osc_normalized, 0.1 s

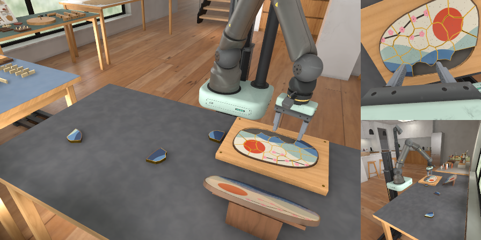R 361 325 854, 0 0 -100, -19 -98 0, 70. Base. Camera 1115 303 1339, -74 -37 -56, -46 89 1

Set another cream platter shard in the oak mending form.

[0.037, -0.171, 0.003, -0.005, -0.003, -0.237, -0.33, 0.000, 0.000, 0.000]
